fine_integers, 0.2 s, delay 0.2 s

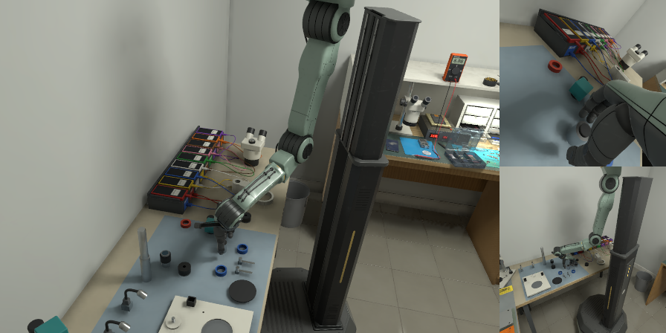R 378 152 800, 0 0 -100, 1 -100 0, 57, tips 20 18 149, 27 94 150, 5 94 150, -16 95 146. Base. Camera 406 1177 1745, -9 -85 -52, -100 7 6
37839,15189,79979,-31411,-87,20,5720,1952,1809,14851,2685,9435,15001,549,9444,14962,-1617,9518,14560,0,0,0

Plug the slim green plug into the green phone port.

37807,15187,79985,-31412,-86,17,3181,1958,3225,14857,2681,8078,15006,551,8032,14963,-1616,8057,14566,6,0,1
